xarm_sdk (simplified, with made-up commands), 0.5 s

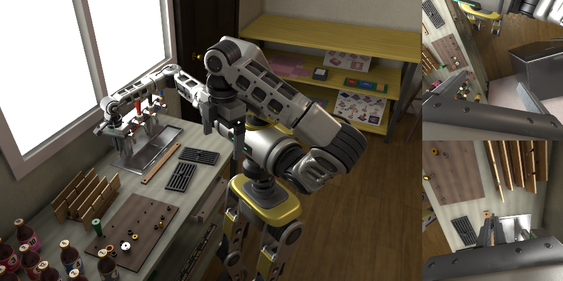R 347 -510 247, 1 0 -100, 58 -81 0, 7. L 280 136 643, 0 0 -100, 0 100 0, 110. Base. Camera 665 661 1124, -45 -67 -59, -82 57 -1
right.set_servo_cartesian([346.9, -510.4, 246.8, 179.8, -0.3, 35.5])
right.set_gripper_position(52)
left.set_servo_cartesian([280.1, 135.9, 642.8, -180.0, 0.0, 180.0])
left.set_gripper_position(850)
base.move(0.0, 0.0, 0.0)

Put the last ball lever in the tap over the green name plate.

right.set_servo_cartesian([284.1, -610.6, 279.9, 179.8, 0.0, 42.9])
right.set_gripper_position(2)
